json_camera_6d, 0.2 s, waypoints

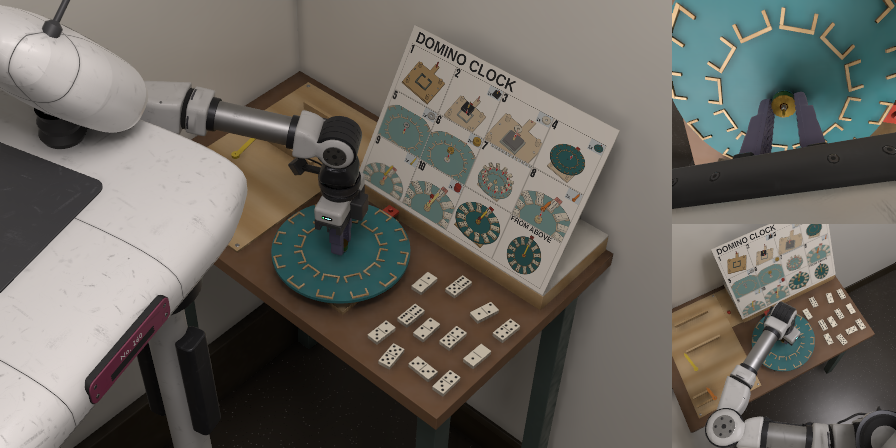R 8 30 1920, 2 71 71, 37 -66 65, 23. Base. Camera 1422, -2 -71 -70
{"arm": {"position": [0.008, 0.030, 1.920], "rotation": [-0.927, -0.252, 0.276, 0.374, -0.660, 0.652], "gripper": 0.023}, "base": [0.000, 0.000, 0.000]}

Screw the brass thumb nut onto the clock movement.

{"arm": {"position": [0.008, 0.031, 1.922], "rotation": [-0.592, -0.560, 0.580, 0.806, -0.429, 0.409], "gripper": 0.000}, "base": [0.000, 0.000, 0.000]}
